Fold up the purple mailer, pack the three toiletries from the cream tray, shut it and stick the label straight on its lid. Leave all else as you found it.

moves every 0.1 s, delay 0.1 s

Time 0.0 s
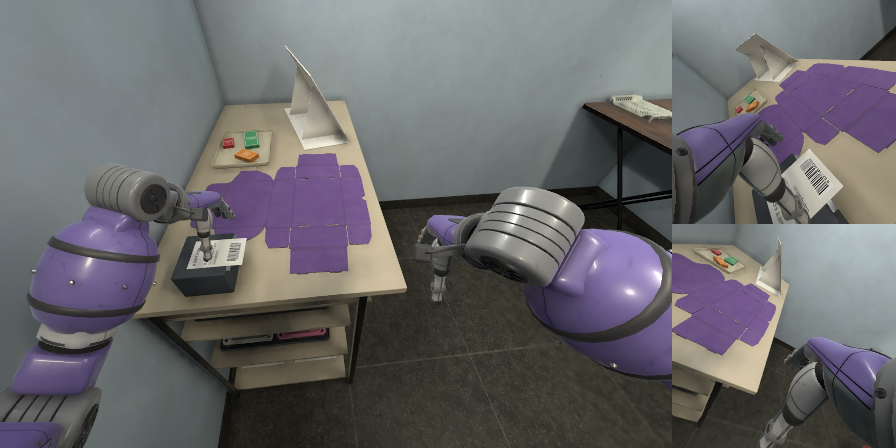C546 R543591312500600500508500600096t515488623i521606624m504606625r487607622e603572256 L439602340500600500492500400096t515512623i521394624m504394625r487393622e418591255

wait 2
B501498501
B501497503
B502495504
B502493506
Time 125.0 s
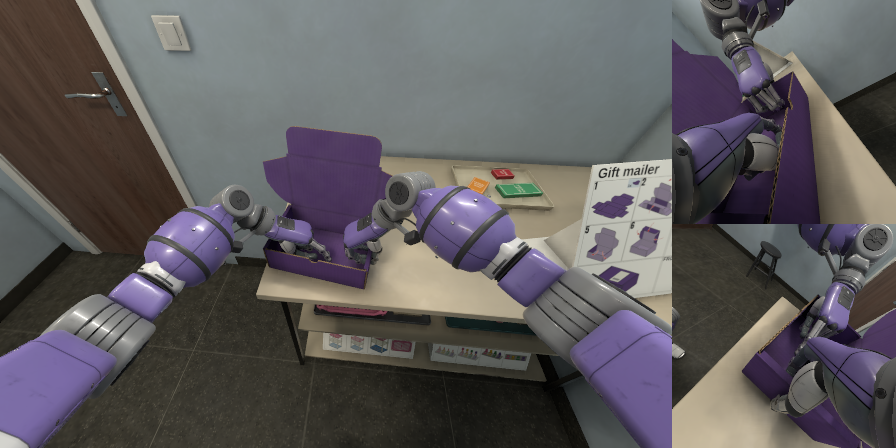C546 R519626341519598503402519510006t515529626i520549619m507550620r488543609e574571279 L481631345512599501402512486000t533422594i529390621m505460564r490463559e428582276

Rt500485498i497508500m502509501r499514506
Rt504496500i499514504m499511502r500514505
Rt505504501i501515505m497512502r501514503
Rt504507502i502515504m496510501r501513502
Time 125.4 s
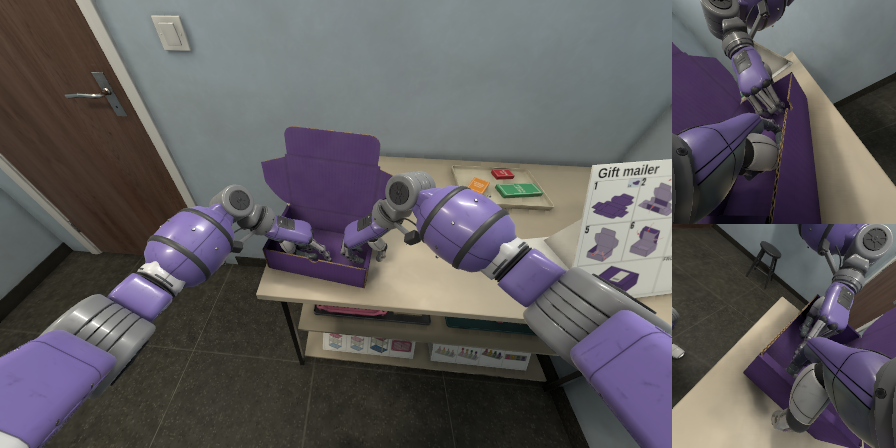C546 R519626341519598503402519510034t511513623i518558620m509568624r485563620e574571279 L481631345512599501402512486000t533422594i529390621m505460564r490463559e428582276

Rt503507501i502513503r501511501
Ri501509502m498503500
Ri501505501r501503500
Rt500501500
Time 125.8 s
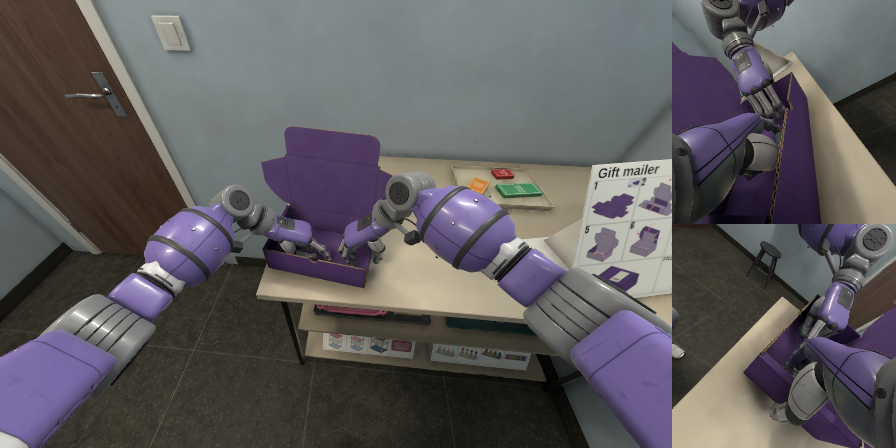C546 R519626341519598503402519510040t515521624i520576625m505577625r487577622e574571279 L481631345512599501402512486000t533422594i529390621m505460564r490463559e428582276

hold
hold
R500478500 L501499506500504500500
R502457500500501501500e512483506 L502499511500508500500
R511453501499506505500 L501501509500506500500
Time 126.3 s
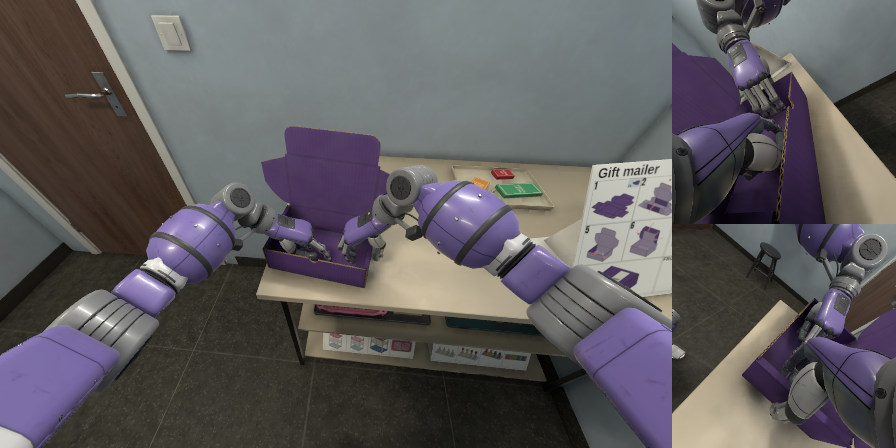C546 R520616341519598503402518511040t515522624i521577625m504577625r488578622e577568280 L482631348513599501401513492000t533422594i529390621m505460564r490463559e431580279

R520465500497511508500 L499505502
R522482498497510508500 L499506499
R518498497499506505500 L499507500
R510508499 L499507500
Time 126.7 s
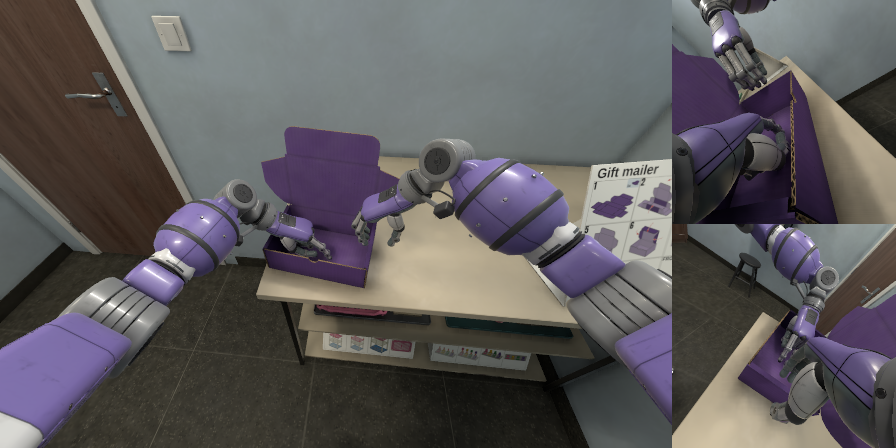C546 R527608340509600499403509523040t515522624i521577625m504577625r488578622e585566277 L481632349513599501401513494000t533422594i529388620m505460564r490463559e432580281

R504510501
R501511501499500500500 Li500503502
R502513500i500502501 Li500504502
R503513499i499503502m500501501
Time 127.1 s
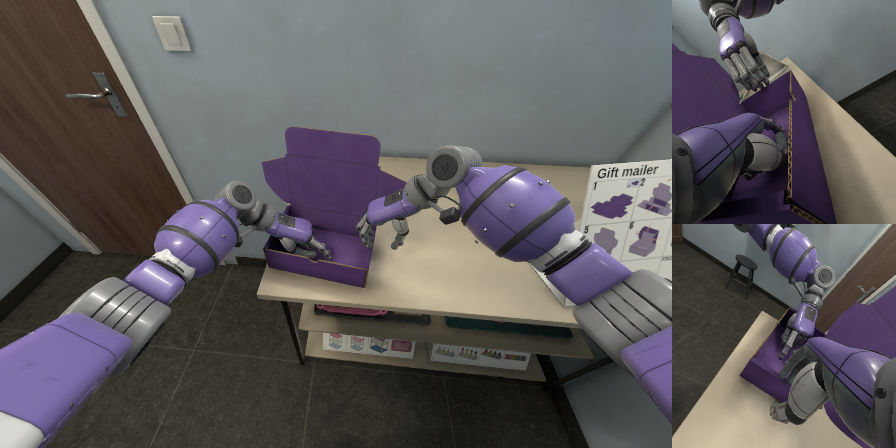C546 R528609341507600498403507523039t515522624i521576624m504577625r488578622e586567276 L481633349514599501401514493000t533422594i529387620m505460564r490463559e432580281

Ri499502502m499502502
Ri499503501m499503502 Li500505502
Ri499505501
R503512500i499507501m499504502 Li500505502
Ri500509501m500505501 Li501506502
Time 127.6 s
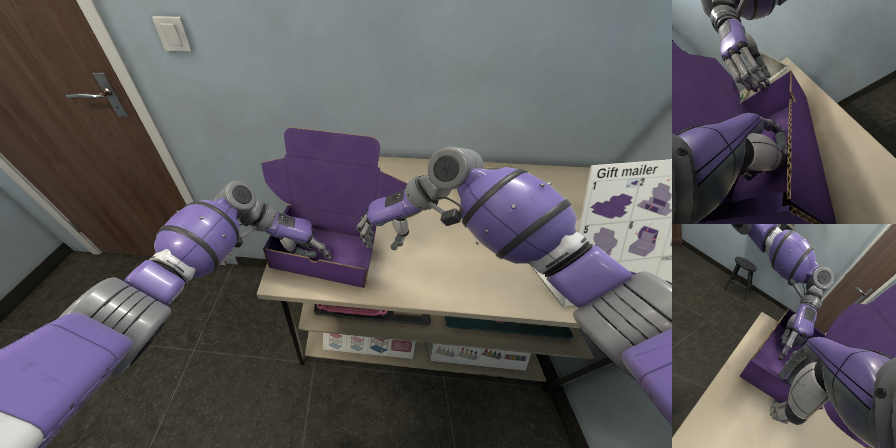C546 R528610341506600499403506523039t515522624i521576625m504577625r488578622e586568276 L481633349515599501401515493000t533422594i528388621m505460564r490463559e432580281

Ri501510500
R502510500i501511500m501504501 L500503500i501506502
R502498500i501510499 L499494500
R501485496m500501501 L499484500i501506502
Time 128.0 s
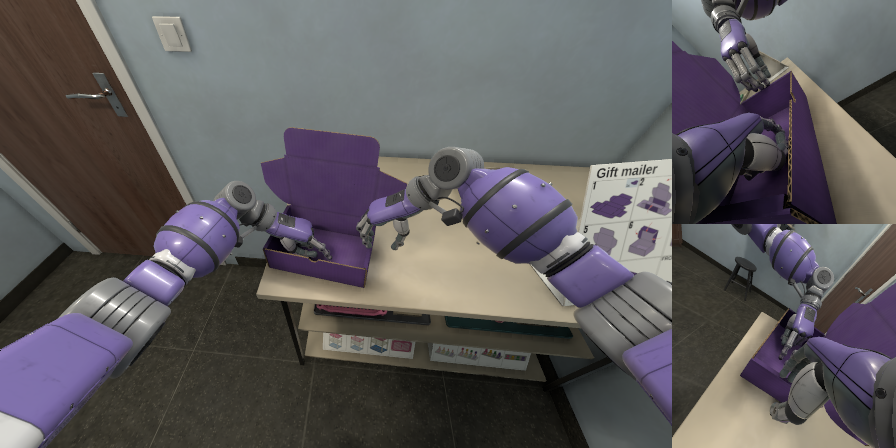C546 R528609340506600499403506523042t515522624i521578625m504580625r488578622e586568276 L481632349515599501401515493000t533422594i529389621m505460564r490463559e432580281

R500481477i500495500m500499501 L499475501
R501487456500501499500i500492500m500497499 L499470500i500498499
R505503451499506501500i499492500m500497499 L494462498i499496499e485488503
R509513456499511502500 L488455497i499496499
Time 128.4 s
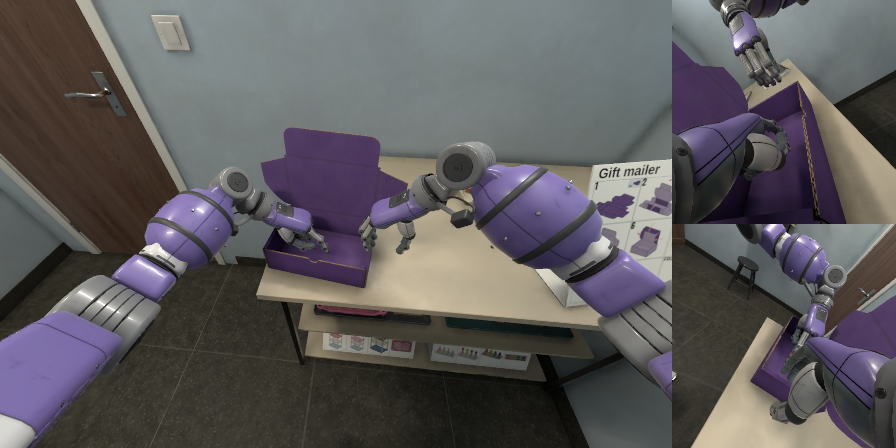C546 R529604330508600498403509524044t515522624i522582625m504580626r488578622e593567271 L481623348512599501401513493000t533422594i530395623m505460564r490463559e429578280

R512522459498515503500 L479463494499495500500
R513525461498517503500 L473478489499489500500
R515527461498519504500 L467488487499484501500
R515527462499519504500 L465494486498482501500
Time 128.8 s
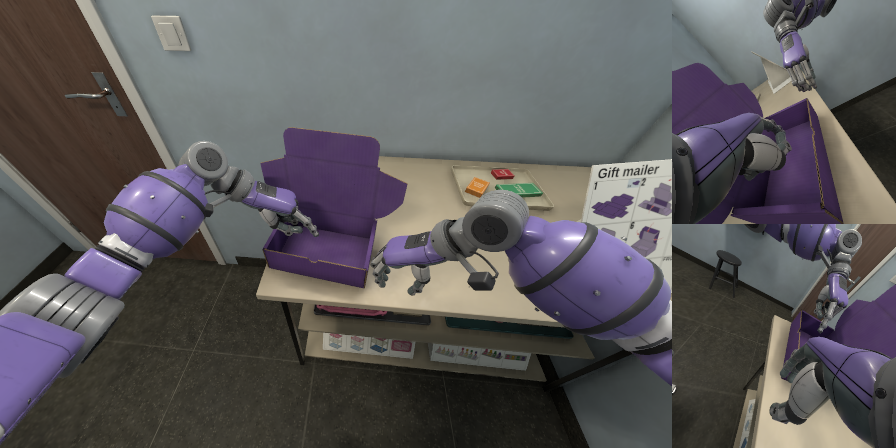C546 R533612312504600495410506544041t515522624i521578625m504578625r488578622e605572253 L473608346512599501402512486000t533422594i529391622m505460564r490463559e418575277

R515527463499518503500 L465497486498481501500
R514528462498519503500 L464498485498481501500
R509530463498518503500 L465497485498481501500
R505535463499517503500 L464498486498481501500
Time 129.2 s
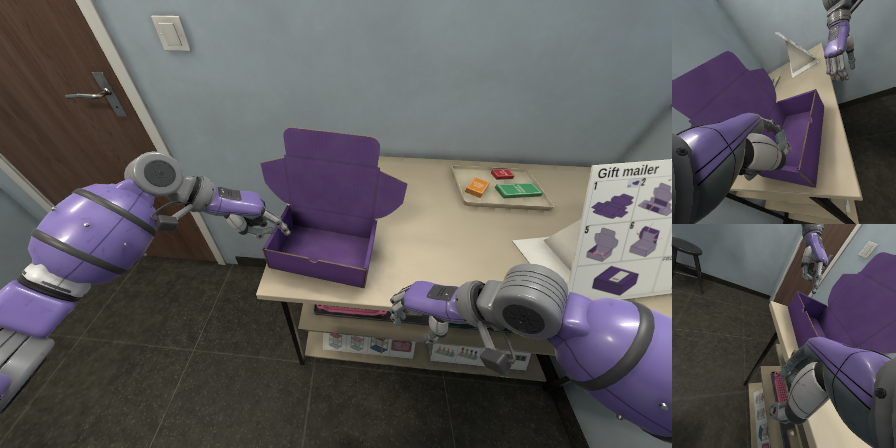C546 R540623296497600493426502567041t515522624i521578625m504578625r488578622e614572233 L457605339510600502410510459000t533422594i529391622m505460564r490463559e404575264

R501538463499516503500 L465498489499482501500
R498540464499515503500 L467499492499482501500
R497543463499516503500 L467500496498481501500
R497540465499515502500 L468501500498481501500
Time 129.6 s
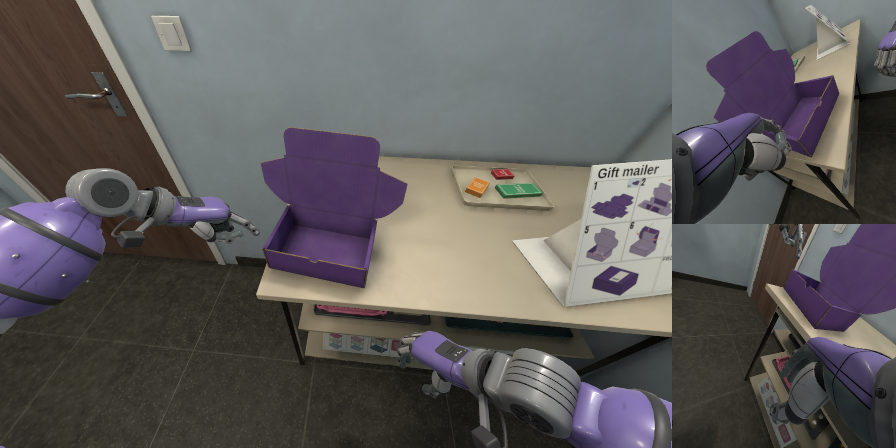C546 R540639280490599493445500583041t515522624i521578625m504578625r488578622e614574215 L442604334508600503425508435000t533422594i529391622m505460564r490463559e394571251

R498524478499509501500e489508476 L469501501499481502500
R500509492500503500500e497502493 L469501501499480502500
L469501502499481502500
L469501502498481501500
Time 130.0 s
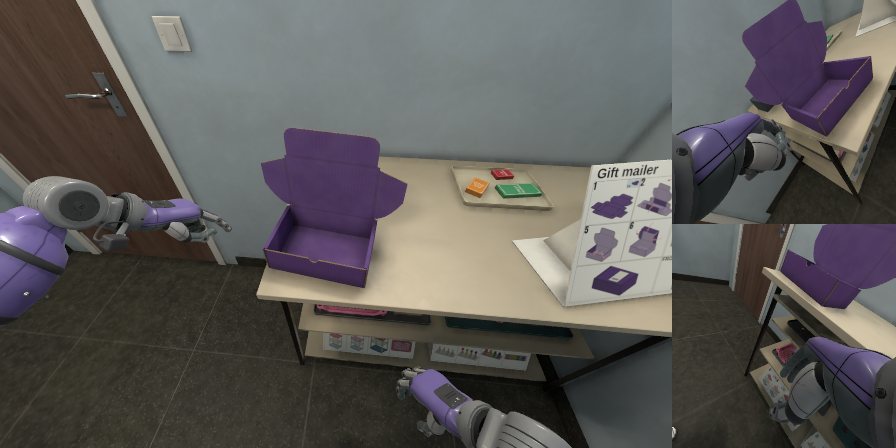C546 R540650270487599494457500590041t515522624i521578625m504578625r488578622e610578204 L428604334505600503447505415000t533422594i529391622m505460564r490463559e389567244

L468500501498481501500
L469501501499481502500
L469501502499481502500
L469501502499481502500
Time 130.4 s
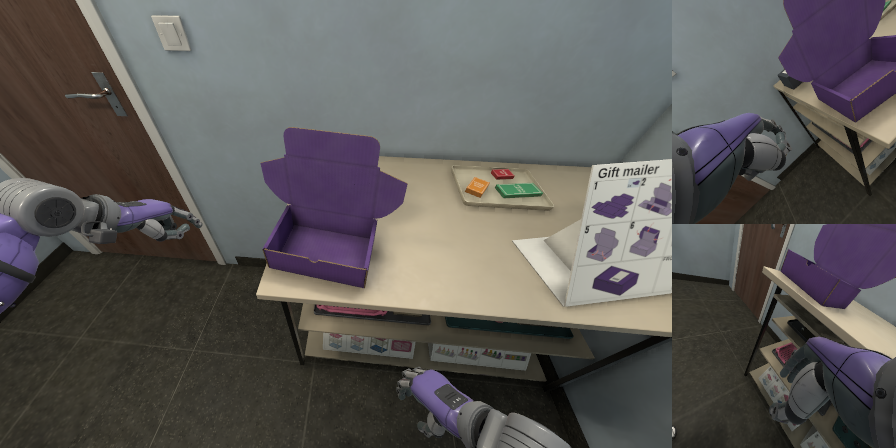C546 R540650270487599494457500590041t515522624i521578625m504578625r488578622e610577204 L415604335503600501473502404000t533422594i529391622m505460564r490463559e386564240

L469501501498481502500
L471501501498482501500
L481501501499489501500
hold
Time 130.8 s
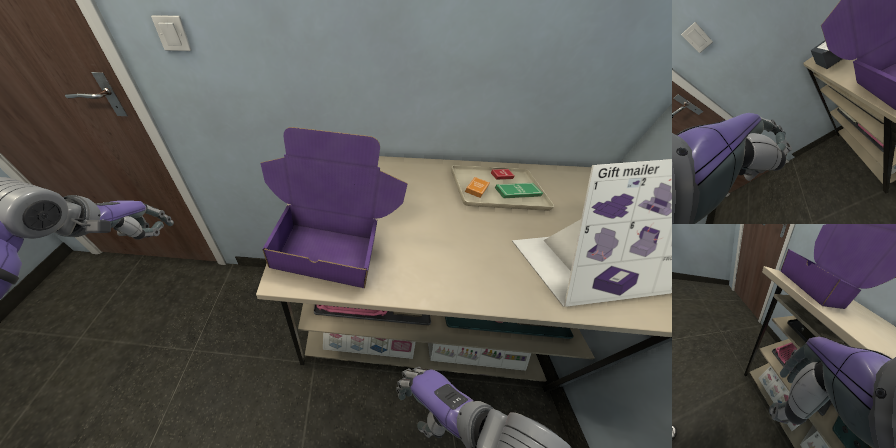C546 R540650270487599494457500590041t515522624i521578625m504578625r488578622e610577204 L401605335501600500501499400000t533422594i529391622m505460564r490463559e385563238

hold
hold
hold
hold
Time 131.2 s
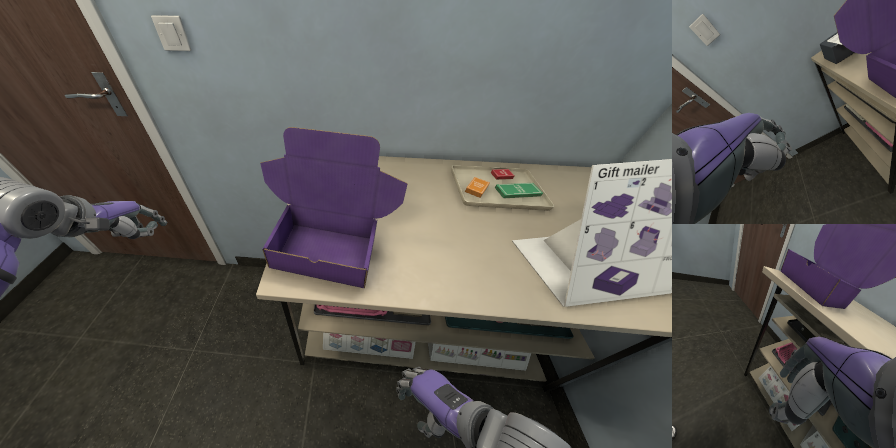C546 R540650270487599494457500590041t515522624i521578625m504578625r488578622e610577204 L400605335500600499504499400000t533422594i529391622m505460564r490463559e385563238

R499500499
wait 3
Lt500501502m500500501
Lt499515515i498501501m500501513r500502505
Lt494544530i495503502m500490541r499502526
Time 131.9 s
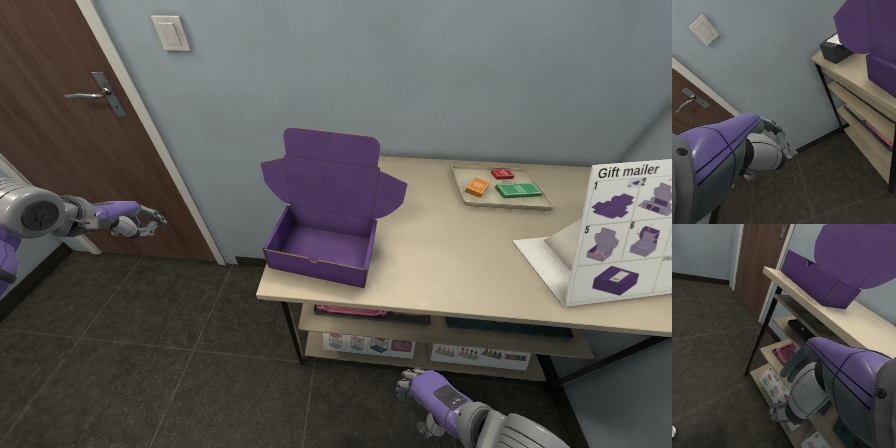C546 R539650270487599494457500590041t515522624i521578625m504578625r488578622e610578204 L400605335500600499504499400000t533423596i528391622m505460565r490463559e385563238

Lt488570528i494503502m499459556r498479555
Lt487571514i495503502m499436545r498444556
Lt488548500m499446520r498431533
Lt492524496r499457509
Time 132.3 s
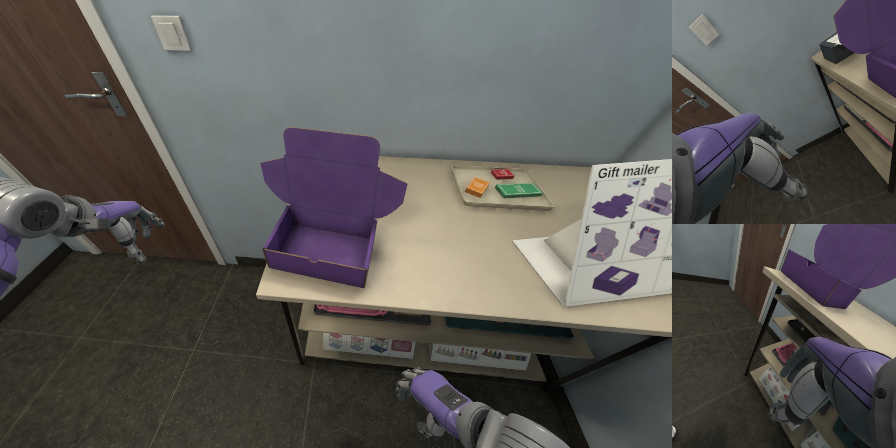C546 R539650270487599494457500590041t515522624i521578625m504578625r488578622e610578204 L400605335500600499504499400079t521497627i522393624m504412626r488429621e385563238

Lt496510497m500489499r500484499
Lr500491498
hold
Rt500498501i500502501m500501500
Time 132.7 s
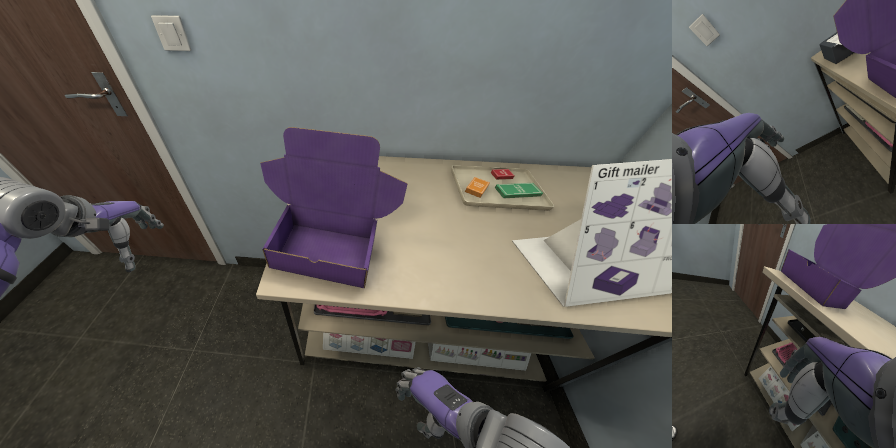C546 R539650270487599494457500590041t515522624i521578625m504578625r488578622e610578204 L400605335500600499504499400096t515512623i521396625m504394625r488396622e385563238

Rt500490502i500509502m500506501r500503500
Rt500478501i500519501m500516501r500511501
Rt500474499i500520499m500517501r500517501
Rt501480498i500517497m500517500r500519500
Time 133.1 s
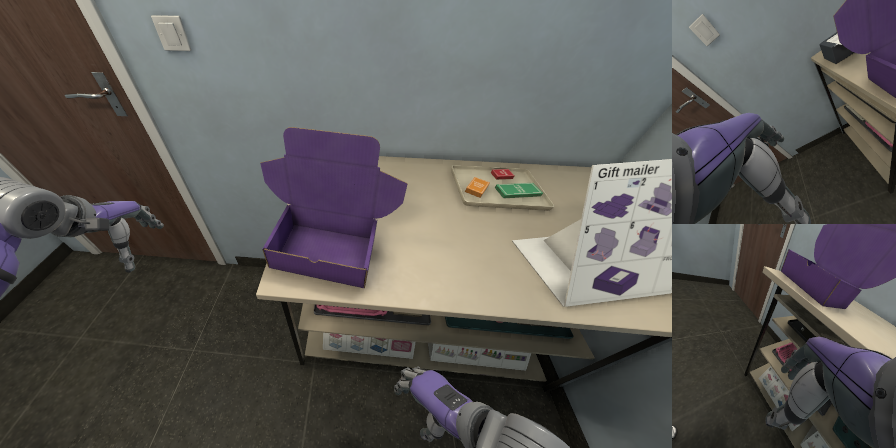C546 R539650270487599494457500590069t515507626i521593627m504589627r487585623e610578204 L400605335500600499504499400096t515513623i521396625m504394625r488393621e385563238

Rt500486497m500514499r500514499
Rr500510499
Rm500505499r500507499
hold
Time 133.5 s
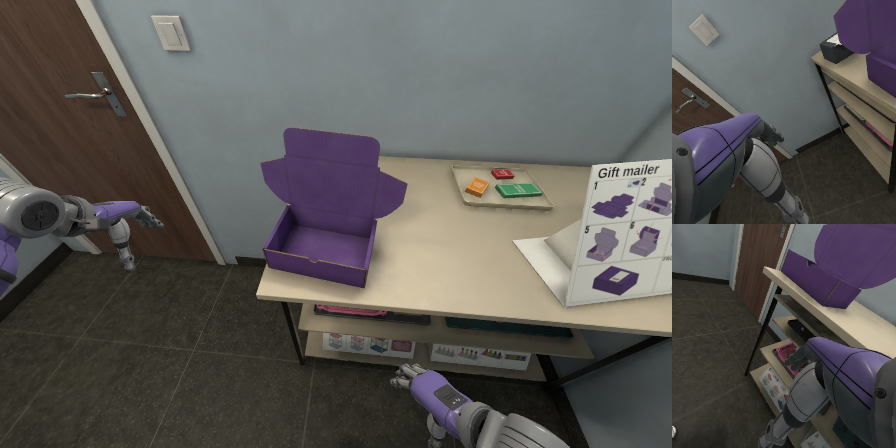C546 R539650270487599494457500590096t515489623i521605624m504605626r487604622e610578204 L400605335500600499504499400096t515513623i521396625m504394625r488393621e385563238

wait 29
B500500499
B499497496
B498493489
R501500500 L501499499 B496488481
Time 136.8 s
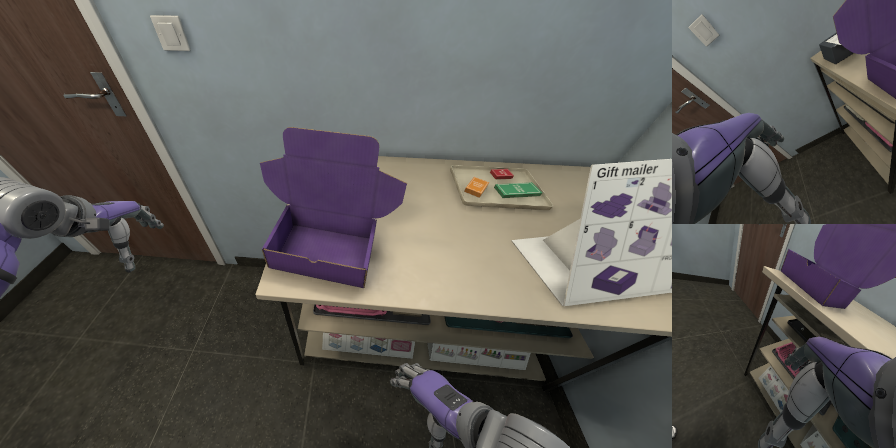C546 R540650270487599494457500590096t515488623i521605624m504606626r487607622e611578203 L400605335500600499504499400096t515513623i521396625m504394625r488393621e386563239

B493483474
B491479468
B490475462
B489472456
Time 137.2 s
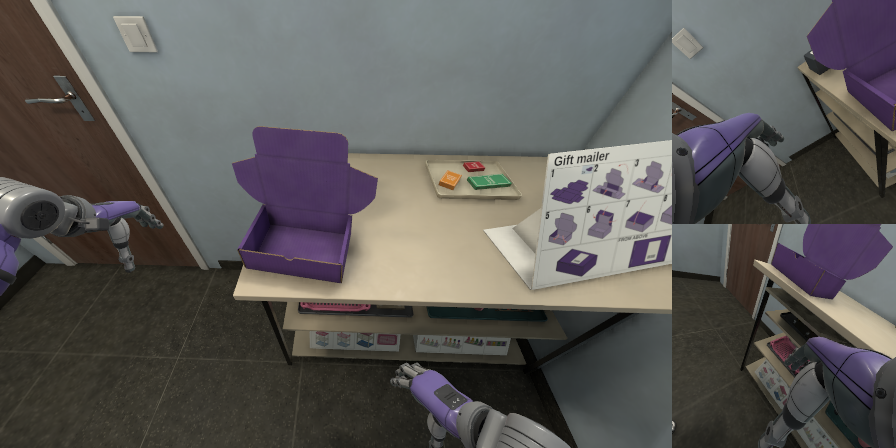C546 R540650270487599494457500590096t515488623i521605624m504606626r487607622e610578204 L400605335500600499504499400096t515513623i521396625m504393625r488393621e385563238

B488469452
B487467449
B486465446
B485464443
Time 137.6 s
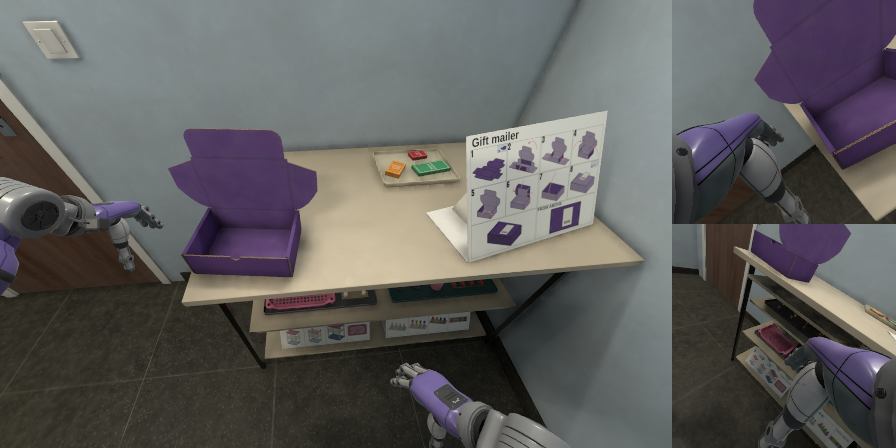C546 R540650270487599494457500590096t515488623i521605624m504606626r487607622e610577204 L400605335500600499504499400096t515513623i521396625m504393625r488393621e385563238

B485464443
B485464444
B485464444
B486466447
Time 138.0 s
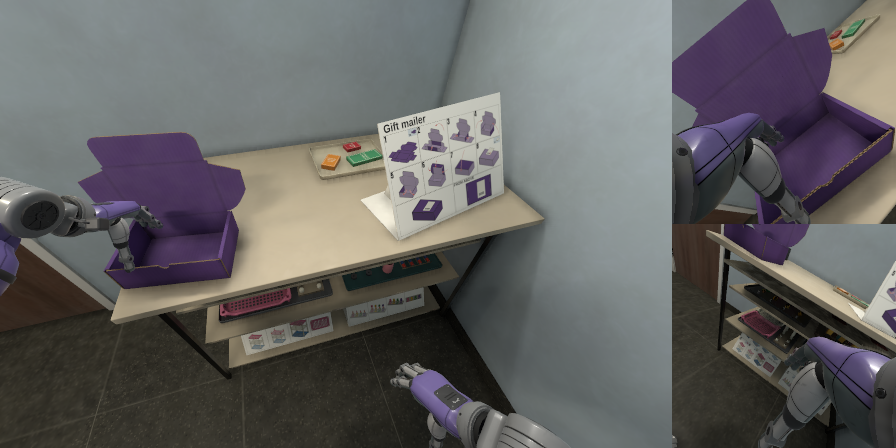C546 R540650270487599494457500590096t515488623i521605624m504606626r487607622e610577204 L400605335500600499504499400096t515513623i521396625m504393625r488393621e385563238

B487468449
B488471454
B489474459
B491477464
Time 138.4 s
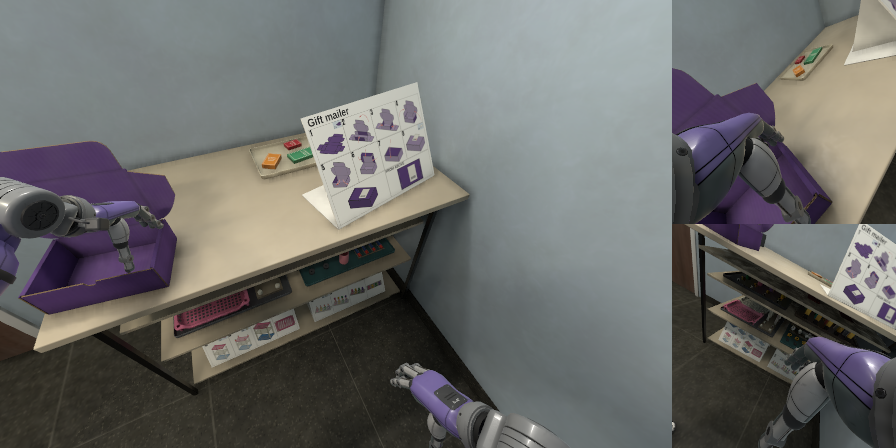C546 R539650270487599494457500590096t515488623i521605624m504606626r487607622e611577202 L400605335500600499504499400096t515513623i521396625m504393625r488393621e387563239

B493481470
B495486478
B496490485
B498494491
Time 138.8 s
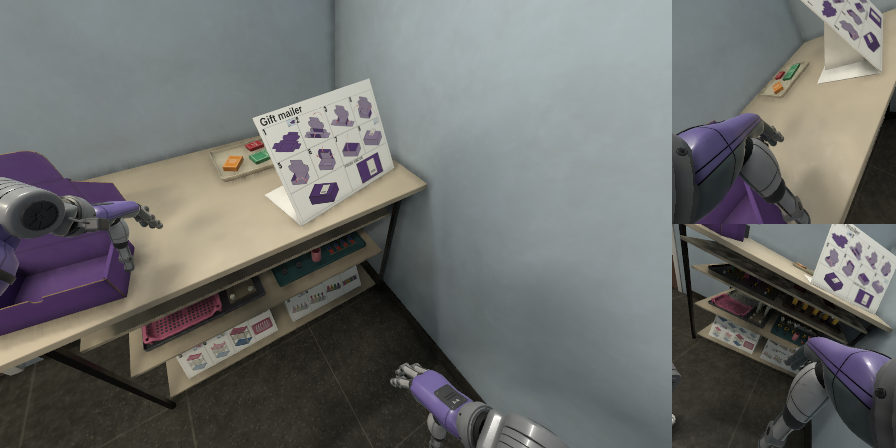C546 R539650270487599494457500590096t515488623i521605624m504606626r487607622e609577204 L399605335500600499504499400096t515513623i521396625m504393625r488393621e385563238

B501499497
B508501499
B518502498
B528502496
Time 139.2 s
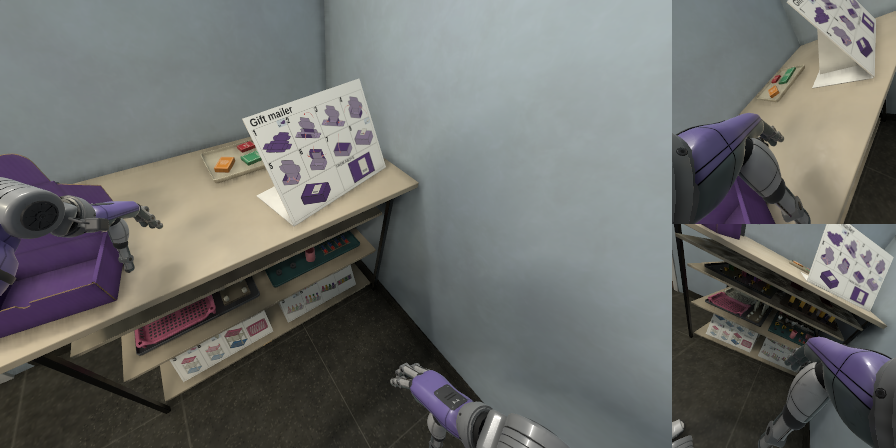C546 R540650270487599494457500590096t515488623i521605624m504606626r487607622e610578205 L400605335500600500504500400096t515513623i521396625m504393625r488393621e385563239

B537503494
B544503493
B551504492
B556505492
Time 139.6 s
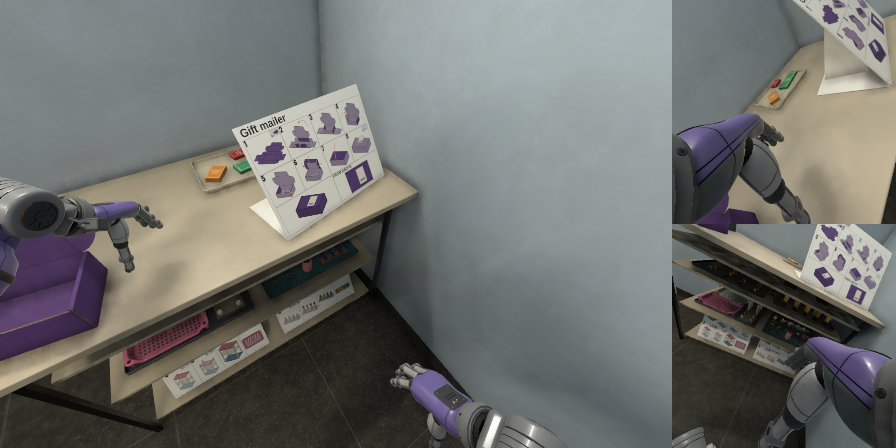C546 R540650270487599494457500590096t515488623i521605624m504606626r487607622e610578204 L400605335500600500504500400096t515513623i521396625m504393625r488393621e385563238

B561505491
B566505490
B569505489
B568506490
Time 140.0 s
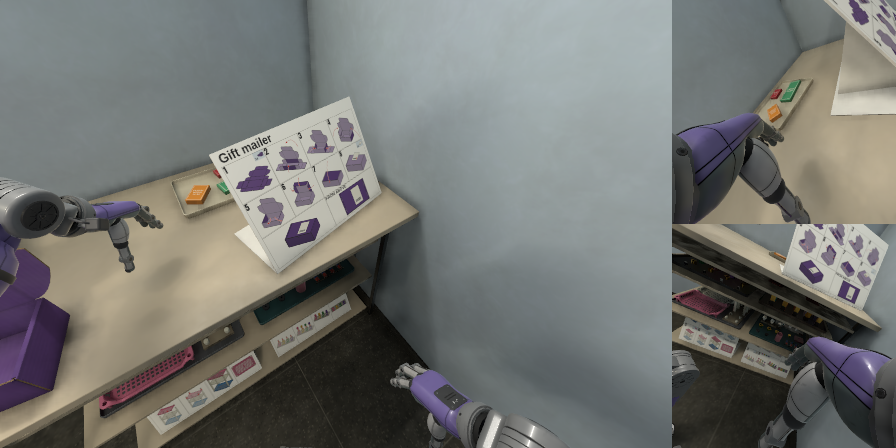C546 R540650270487599494457500590096t515488623i521605624m504606626r487607622e610578205 L400605335500600500504500400096t515513623i521396625m504393625r488393621e385563239

B568506490
B566505490
B564505490
B559505491
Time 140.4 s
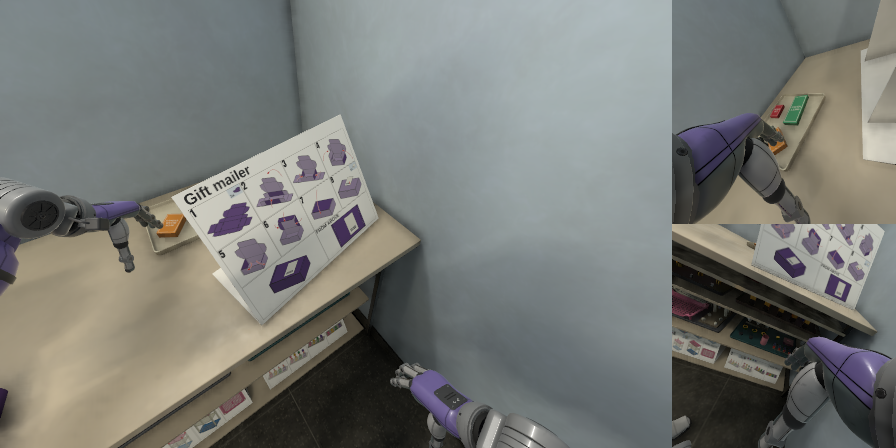C546 R540650270487599494457500590096t515488623i521605624m504606626r487607622e610578204 L400605335500600500504500400096t515513623i521396625m504393625r488393621e385563239

B554504492
B549504493
B540504494
B532503495
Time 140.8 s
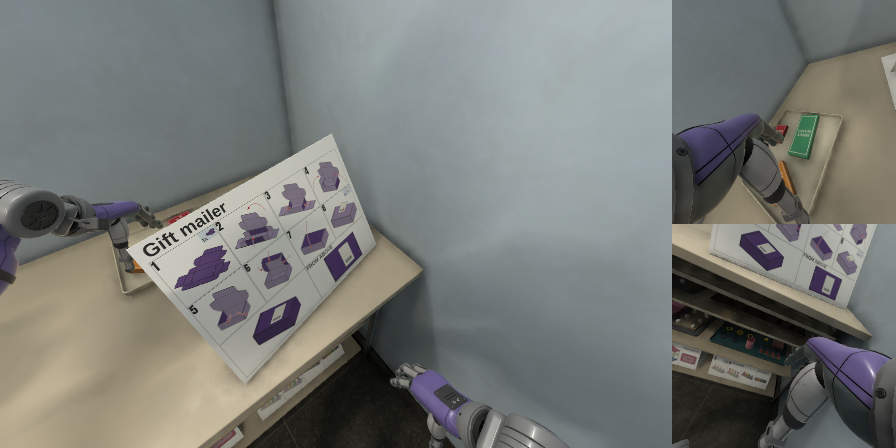C546 R540650270487599494457500590096t515488623i521605624m504606626r487607622e610577204 L400605335500600499504499400096t515513623i521396625m504393625r488393621e385563238

B524502496
B515501498
hold
hold
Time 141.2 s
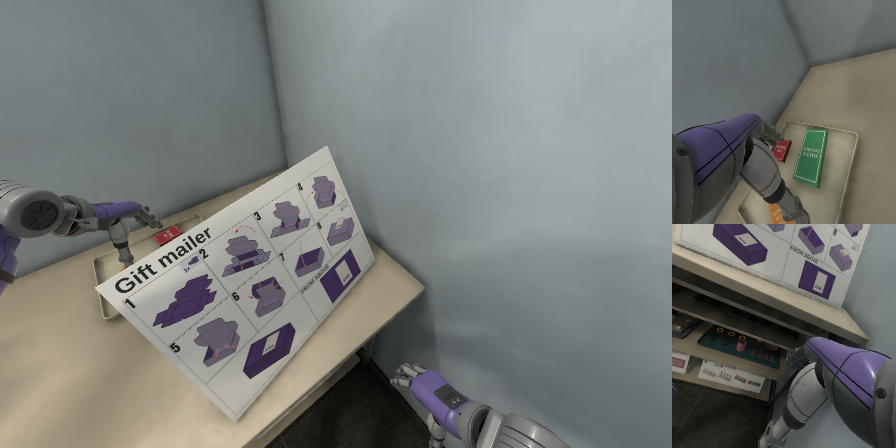C546 R540650270487599494457500590096t515488623i521605624m504606626r487607622e610577203 L400605335500600499504499400096t515513623i521396625m504393625r488393621e385563237

B500500500
hold
hold
hold
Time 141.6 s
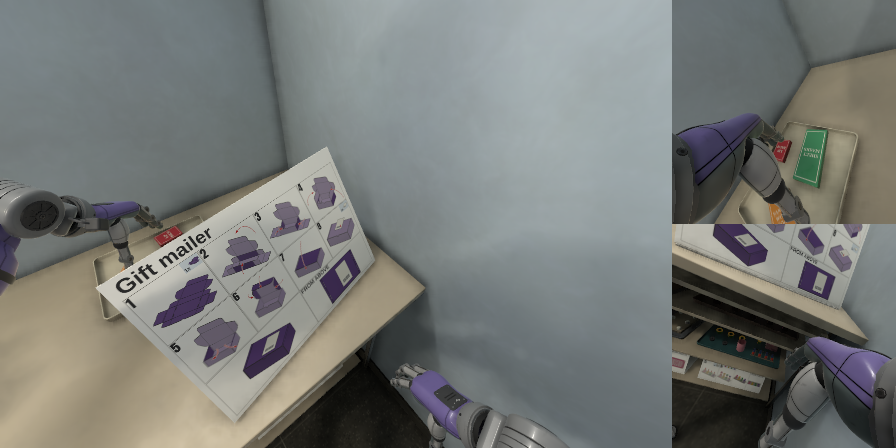C546 R540650270487599494457500590096t515488623i521605624m504606626r487607622e610578204 L400605335500600499504499400096t515513623i521396625m504393625r488393621e385563238

hold
hold
hold
hold
